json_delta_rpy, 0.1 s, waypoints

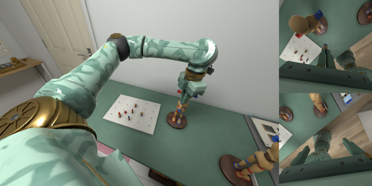R 379 -161 403, 0 0 -100, 0 -100 0, 110. L 498 170 268, -1 0 -100, -53 -85 1, 5. Base. Head 48 40. Camera 129 63 587, 51 57 -64, 74 -67 0

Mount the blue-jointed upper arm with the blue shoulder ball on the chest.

{"right": {"position": {"x": 0.4, "y": -0.2, "z": 0.5}, "rotation": {"roll": -0.2, "pitch": -0.1, "yaw": 0.0}}, "left": {"position": {"x": 37.3, "y": -21.4, "z": 42.7}, "rotation": {"roll": -0.1, "pitch": -0.3, "yaw": 0.0}, "grip": 0.00}, "base": {"forward": 0.1, "left": 0.0, "turn_left": 0.0}, "head": {"pan": -0.2, "tilt": -0.1}}
